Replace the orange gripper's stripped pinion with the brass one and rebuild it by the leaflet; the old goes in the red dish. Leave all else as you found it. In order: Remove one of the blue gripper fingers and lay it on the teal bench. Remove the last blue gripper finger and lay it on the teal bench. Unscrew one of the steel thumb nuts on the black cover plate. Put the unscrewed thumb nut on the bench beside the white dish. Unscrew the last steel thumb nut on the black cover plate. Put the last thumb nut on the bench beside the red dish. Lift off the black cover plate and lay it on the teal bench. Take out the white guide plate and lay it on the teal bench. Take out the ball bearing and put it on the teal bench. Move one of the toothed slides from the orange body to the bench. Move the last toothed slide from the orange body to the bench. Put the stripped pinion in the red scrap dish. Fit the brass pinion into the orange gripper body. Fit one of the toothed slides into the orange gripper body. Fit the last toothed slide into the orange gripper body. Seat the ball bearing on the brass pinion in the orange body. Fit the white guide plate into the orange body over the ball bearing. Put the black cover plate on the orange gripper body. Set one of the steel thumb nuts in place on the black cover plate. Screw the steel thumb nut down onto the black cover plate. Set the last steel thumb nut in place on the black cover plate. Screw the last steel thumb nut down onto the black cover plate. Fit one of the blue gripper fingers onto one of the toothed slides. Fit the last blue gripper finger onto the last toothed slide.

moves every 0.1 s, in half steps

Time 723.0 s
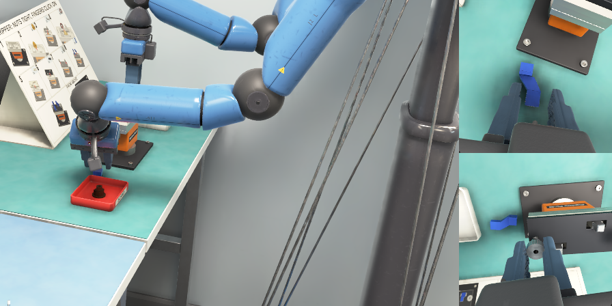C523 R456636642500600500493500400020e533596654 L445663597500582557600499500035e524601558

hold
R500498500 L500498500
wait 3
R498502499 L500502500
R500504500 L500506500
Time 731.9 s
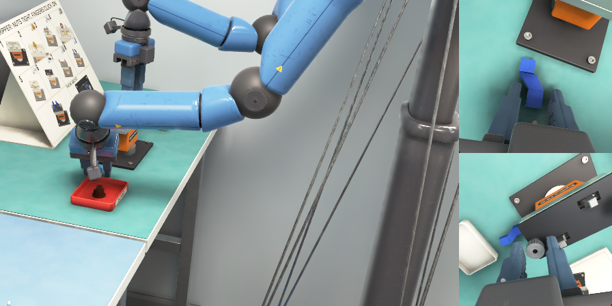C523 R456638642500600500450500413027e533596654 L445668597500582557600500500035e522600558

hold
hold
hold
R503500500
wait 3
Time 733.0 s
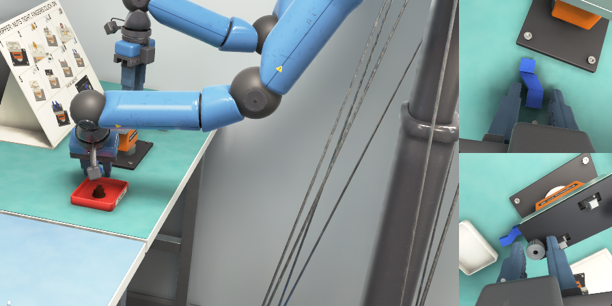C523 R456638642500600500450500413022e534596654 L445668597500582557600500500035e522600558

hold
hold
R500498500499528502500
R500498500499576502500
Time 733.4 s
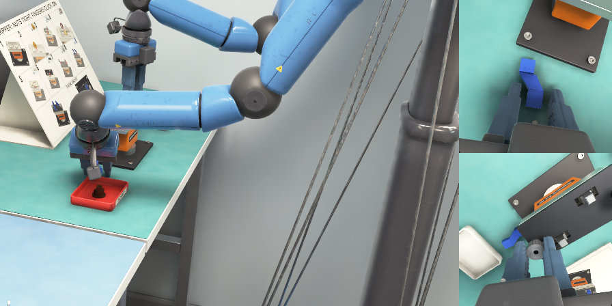C523 R456638642500600500437500423020e534596654 L445668597500582557600500500035e522600558

R500498500500606500500
R501498498500614500500
R501498498500616500500
R501498498500618500500
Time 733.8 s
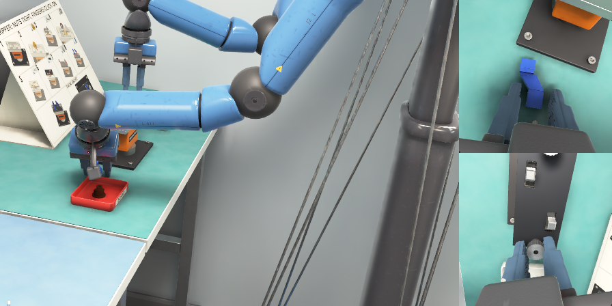C523 R456638642500600500400500499020e534596654 L445668597501582557600499500035e522600558

R501498498500618500500
R503498500500616500500
R503498500500616500500
R503498500500618500500
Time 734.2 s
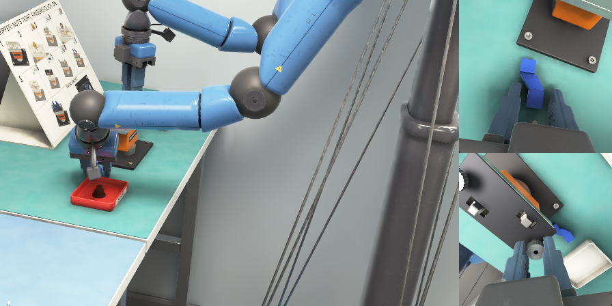C523 R456638642500600500437500578020e534596654 L445668597501582557600499500035e522600558

R503498500500618500500
R503498500500616500500
R503498500500616500500
R503498500500616500500
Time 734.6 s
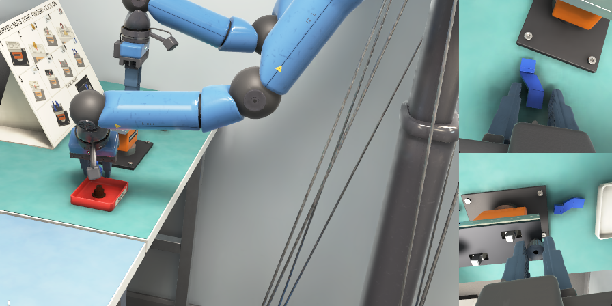C523 R456638643500600500510500599020e533596654 L445668597501582557600499500035e522600558

R503498500500618500500
R501498498500618500500
R502498497500618500500
R502498497500618500500
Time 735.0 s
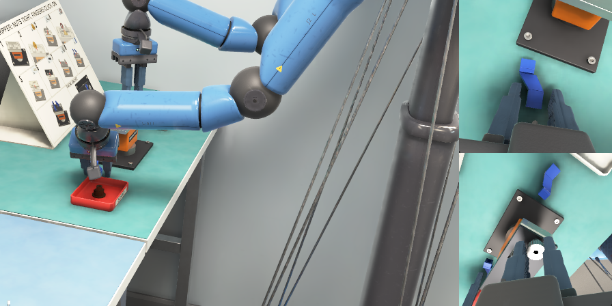C523 R456638643500600500590500544020e533596654 L445668597501582557600499500035e522600558

R502498497500616500500
R502498497500616500500
R501498498500616500500
R501498498500616500500
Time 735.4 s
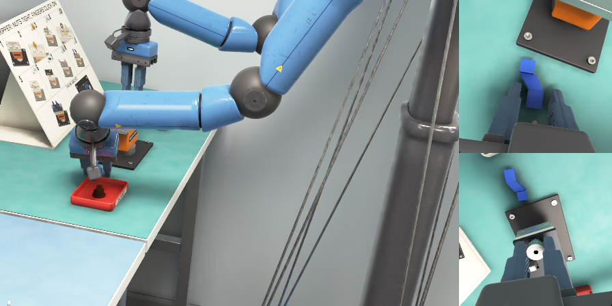C523 R456638643500600500591500458020e534596654 L445668597500582557600500500035e522600558

R501498498500618500500
R501498498500618500500
R501498498500590500500
R501498498500542500500
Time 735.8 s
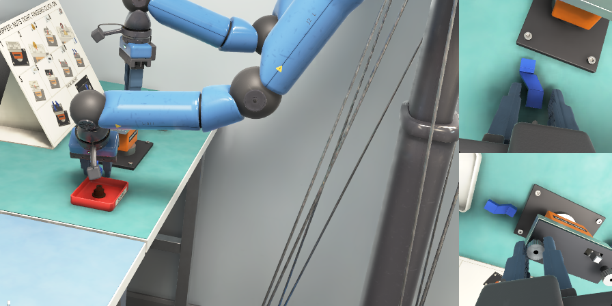C523 R456638643500600500539500408020e534596654 L445668597500582557600499500035e522600558

hold
hold
R501498498500500500510
R501498498500500500507
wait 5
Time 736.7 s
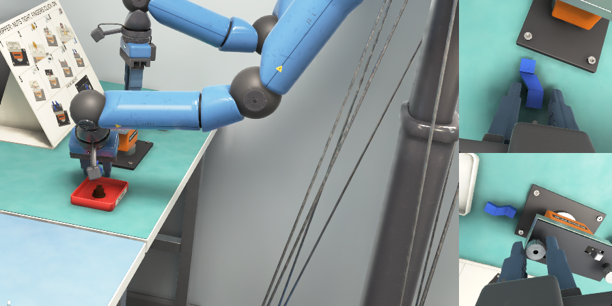C523 R456638642500600500537500407027e534596654 L445668597500582557600500500035e522600558

hold
R500500500500492500500
R500500500500450500500
R500500500500406500500
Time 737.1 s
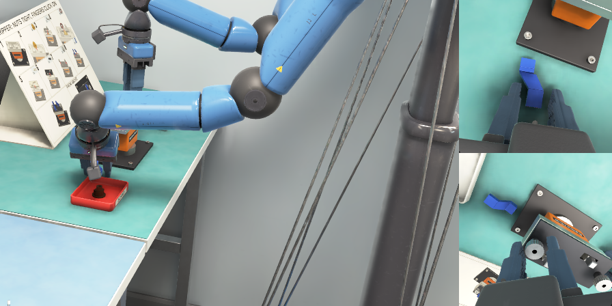C523 R456638642500600500561500420027e534596654 L445668597500582557600500500035e522600558

R500500500500388500500
R500500500500384500500
R502498501500382500500
R502498501500382500500
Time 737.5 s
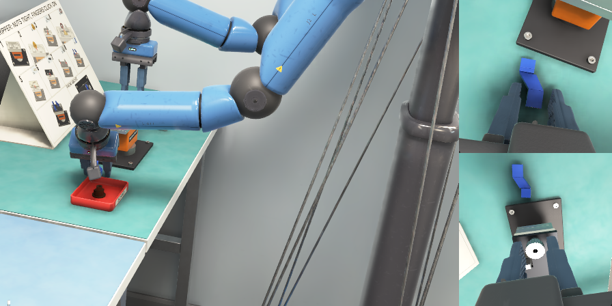C523 R456638642500600500599500486027e534596654 L445668597500582557600500500035e522600558

R500500500500384500500
R500500500500384500500
R500500500500384500500
R500500500500382500500
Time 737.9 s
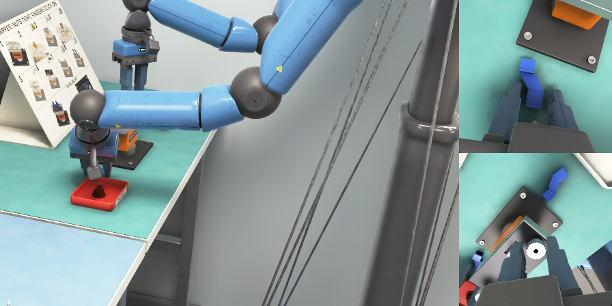C523 R456638642500600500565500576027e534596654 L445668597500582557600500500035e522600558

R500498500500382500500
R502498501500384500500
R502500501500384500500
R500500500501382498500
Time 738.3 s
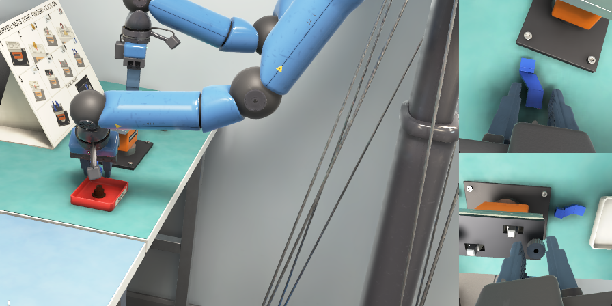C523 R456638642500600500492500600027e534596654 L445668597500582557600500500035e522600558

R500500500501382498500
R500498500500384500500
R500500500500384500500
R500500500500384500500
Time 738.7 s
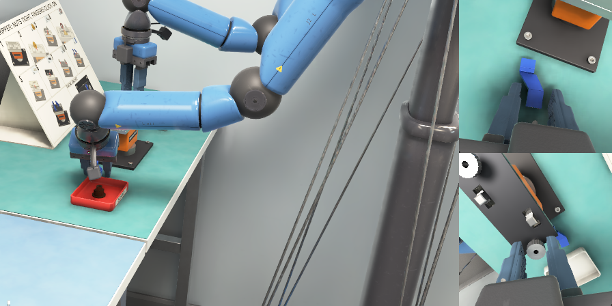C523 R456638643500600500417500556027e534596654 L445668597500582557600500500035e522600558

R501498498500382500500
R501498498500382500500
R500500500500384500500
R500500500500384500500
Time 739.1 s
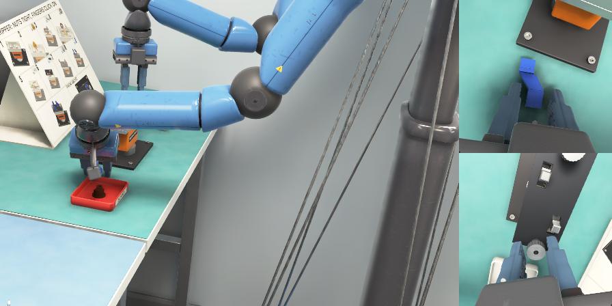C523 R456638642500600500408500460027e534596654 L445668597500582557600500500035e522600558

R500498500500382500500
R502498501500392500500
R502500501500434500500
R500500500500476500500
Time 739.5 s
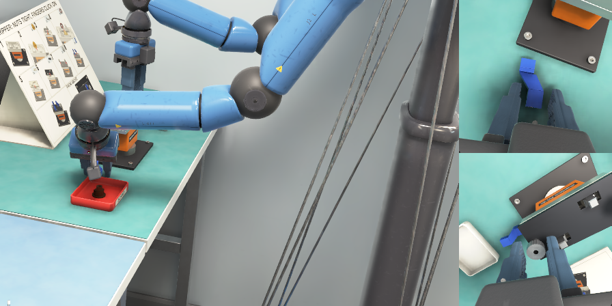C523 R456638642500600500450500413027e534596654 L445668597500582557600500500035e522600558

hold
hold
R500500500499502502473
hold
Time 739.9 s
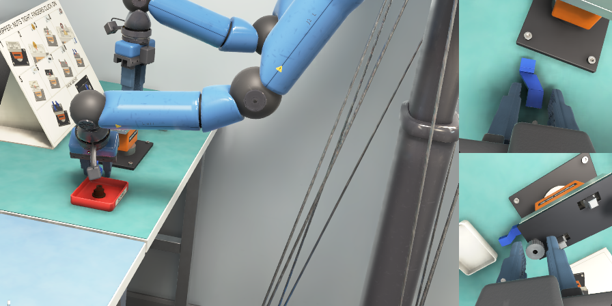C523 R456638642499600500450499413027e534596654 L445668597500582557600500500035e522600558

R502500501500500500500
hold
hold
hold
R501498498500508500500
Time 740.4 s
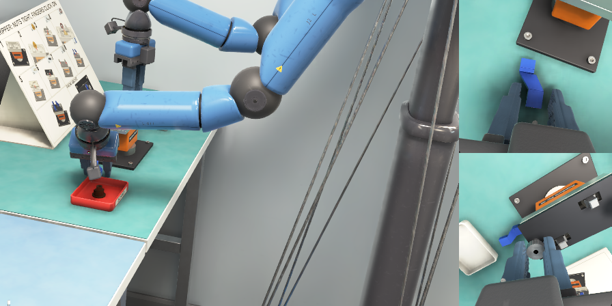C523 R456638643500600500450500413021e534596654 L445668597500582557600500500035e522600558

R501498498500550500500
R501498498500594500500
R501498498500614500500
R501498498500616500500
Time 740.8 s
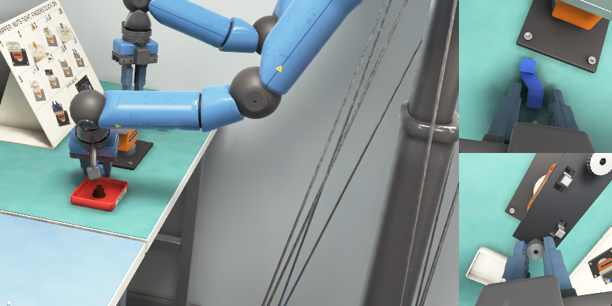C523 R456638643499600500410500456021e534596654 L445668597501582557600499500035e522600558

R501498498500616500500
R501498498500618500500
R501498498500618500500
R501498498500616500500
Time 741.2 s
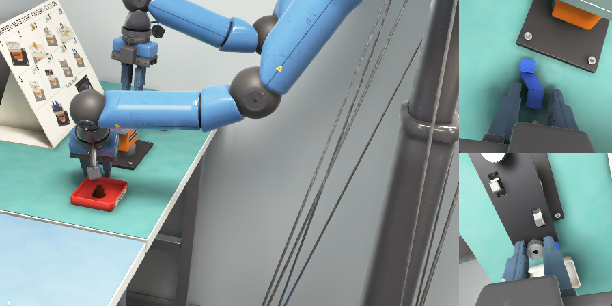C523 R456638643500600500410500543021e534596654 L445668597501582557600499500035e522600558

R501498498500616500500
R501498498500618500500
R503498500500618500500
R503498500500616500500
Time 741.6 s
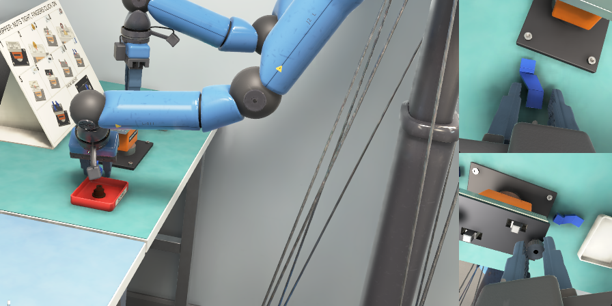C523 R456638643500600500467500594021e533596654 L445668597501582557600499500035e522600558

R501498498500616500500
R501498498500616500500
R501498498500618500500
R501500498500618500500
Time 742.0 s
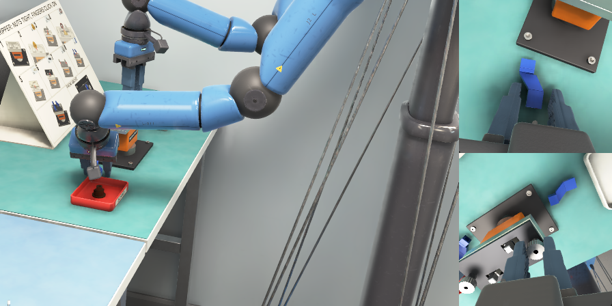C523 R456638643500600500562500579021e533596654 L445668597500582557600500500035e522600558

R501498498500618500500
R501498498500616500500
R501498498500616500500
R501498498500618500500
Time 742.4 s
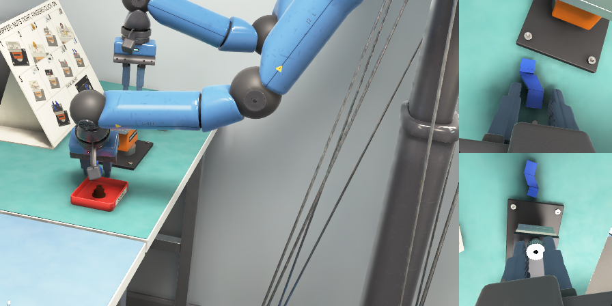C523 R456638643500600500600500501021e534596654 L445668597501582557600499500035e522600558

R501498498500618500500
R501498498500616500500
R501498498500616500500
R501498498500610500500
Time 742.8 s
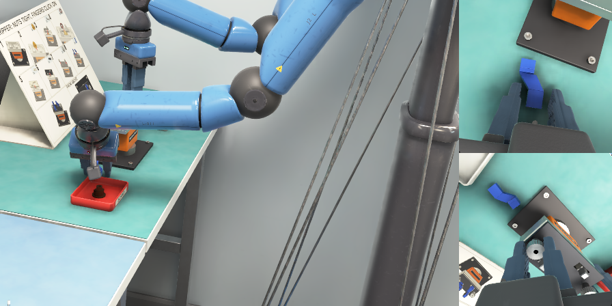C523 R456638643500600499563500422021e534596654 L445668597500582557600500500035e522600558

R501498498500568500500
hold
hold
hold
R501498498500500500510
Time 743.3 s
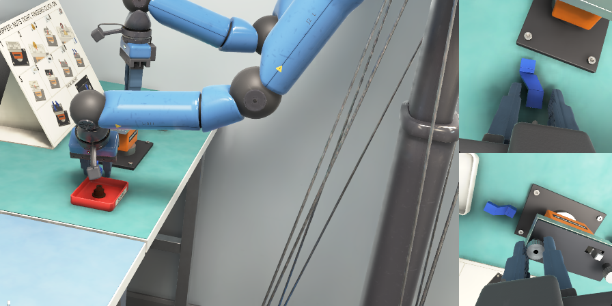C523 R456638643500600500538500407021e534596654 L445668597500582557600499500035e522600558

R501498498500500500507
hold
hold
R500500500500474500500
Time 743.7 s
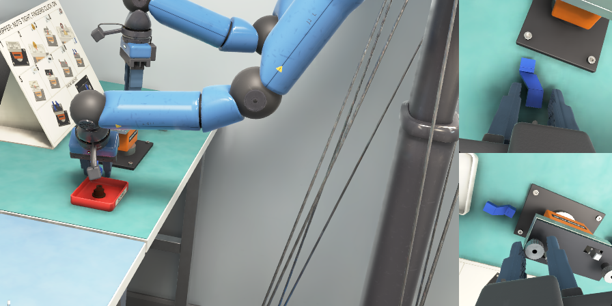C523 R456638642500600499540500408028e534596654 L445668597500582557600500500035e522600558

R500500500500426500500
R502500501500394500500
R502500501500384500500
R500500500500382500500
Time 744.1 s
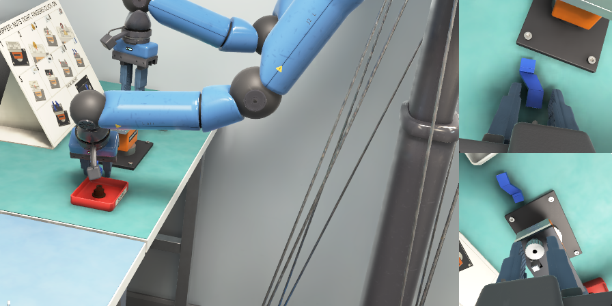C523 R456638642500600500593500464028e534596654 L445668597500582557600500500035e522600558

R500498500500384500500
R500498500500384500500
R500500500500382500500
R500500500500382500500
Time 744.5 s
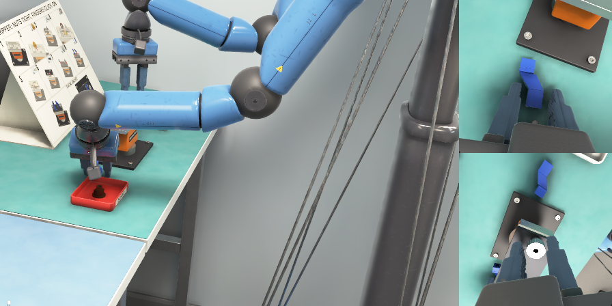C523 R456638642500600500586500551028e533596654 L445668597500582557600500500035e522600558

R502500501500384500500
R502500501500384500500
R500500500500384500500
R500498500500384500500
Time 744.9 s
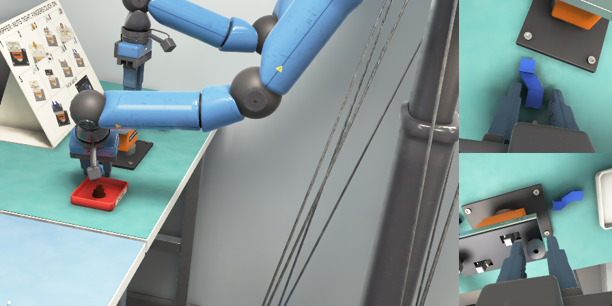C523 R456638642500600500515500599028e534596654 L445668597500582557600500500035e522600558

R500498500500382500500
R500500500500382500500
R500500500500384500500
R500500500500384500500
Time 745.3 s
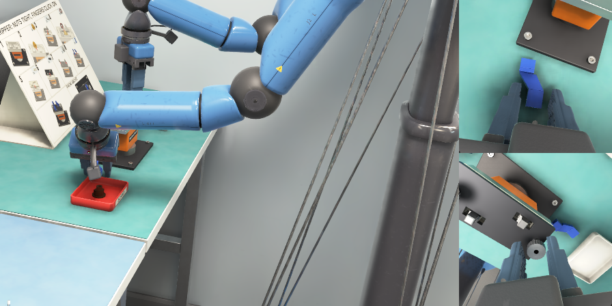C523 R456638642500600500432500573028e534596654 L445668597500582557600500500035e522600558

R500498500500384500500
R501498498500382500500
R501500498502382501500
R502500501502384501500
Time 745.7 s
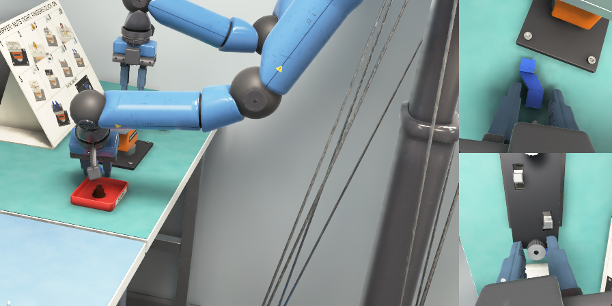C523 R456639642500600500400500492028e534596654 L445668597500582557600500500035e522600558

R502500501500384500500
R500500500500410500500
R500500500500456500500
hold
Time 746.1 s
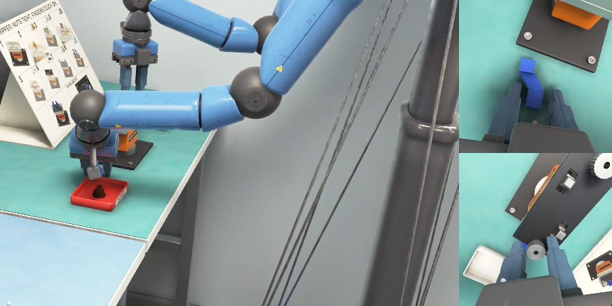C523 R456639642500600500418500443028e534596654 L445668597500582557600500500035e522600558

hold
R500498500500502500472
hold
hold
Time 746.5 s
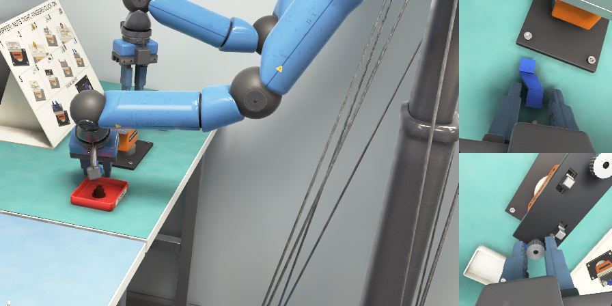C523 R456638642500600500417500444021e534596654 L445668597500582557600500500035e522600558

hold
R500500500500508500500
R500500500500550500500
R500500500500594500500
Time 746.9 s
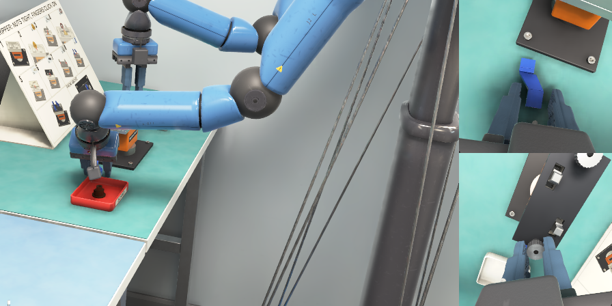C523 R456638642500600500406500467020e534596654 L445668597500582557600500500035e522600558

R500500500500612500500
R500500500500616500500
R502500501500618500500
R502500501500616500500
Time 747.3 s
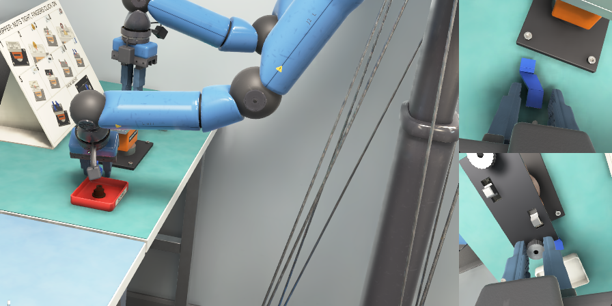C523 R456638642500600500410500543020e533596654 L445668597500582557600500500035e522600558

R503500500500616500500
R503500500500618500500
R503500500500618500500
R503500500500616500500
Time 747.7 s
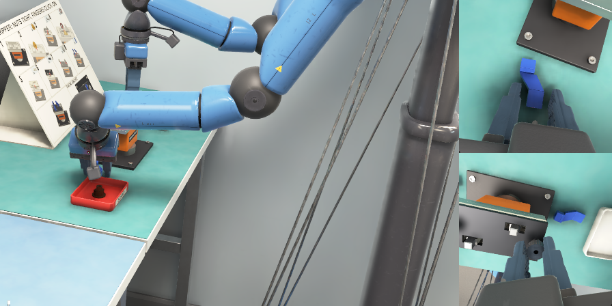C523 R456638643500600500488500599020e533596654 L445668597501582557600499500035e522600558

R503500500500616500500
R503500500500618500500
R503500500500616500500
R504500498500616500500
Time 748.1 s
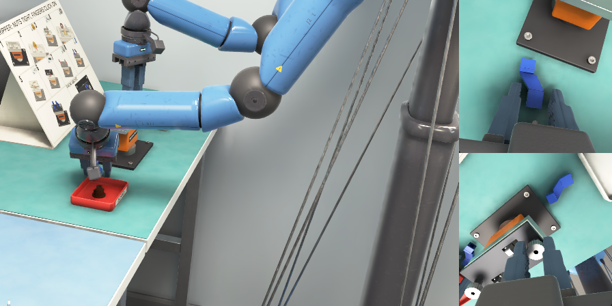C523 R456638643500600500562500579020e533596654 L445668597501582557600499500035e522600558

R502500497500618500500
R502500497500618500500
R502500497500616500500
R502500497500616500500
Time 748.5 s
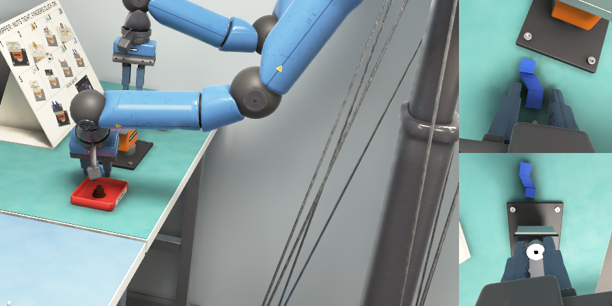C523 R456639643500600500599500490020e534596654 L445668597500582557600500500035e522600558

R501500498500616500500
R501500498500616500500
R501500498500618500500
R501500498500610500500
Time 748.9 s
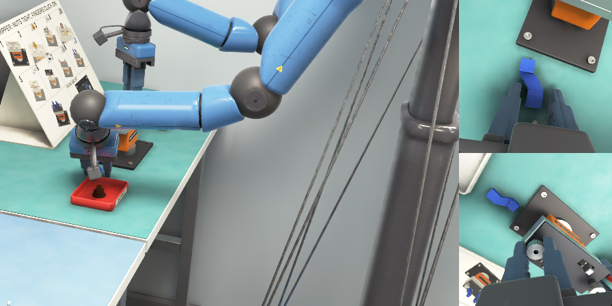C523 R456639643500600500555500416020e534596654 L445668597500582557600500500035e522600558

R500500497500566500500
R500500497500522500500
hold
hold
R501500498500500500510
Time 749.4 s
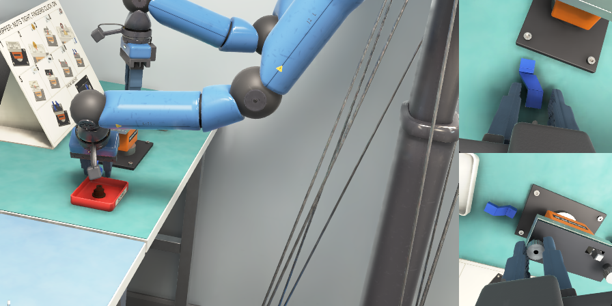C523 R456639643500600500537500407020e534596654 L445668597500582557600500500035e522600558

R501500498500500500507
hold
hold
R500498500500490500500
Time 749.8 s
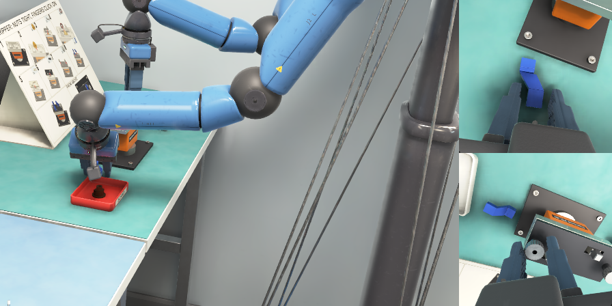C523 R456639642500600500537500407027e534596654 L445668597500582557600499500035e522600558

R500498500500450500500
R500500500500406500500
R500500500500386500500
R500500500500384500500
